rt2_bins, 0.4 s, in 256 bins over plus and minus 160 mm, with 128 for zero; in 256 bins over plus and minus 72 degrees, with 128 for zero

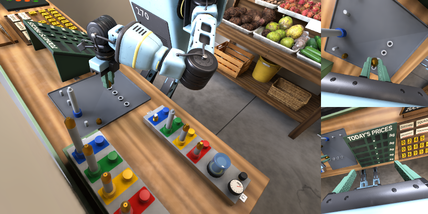R 438 -193 375, 0 0 -100, 0 -100 0, 110. L 469 186 97, 0 0 -100, -96 -29 0, 19. Base. Camera 739 676 575, -53 -43 -73, -72 68 12

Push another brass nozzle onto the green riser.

0 128 128 128 128 128 128 0 112 195 152 128 128 144 230 128 128 128
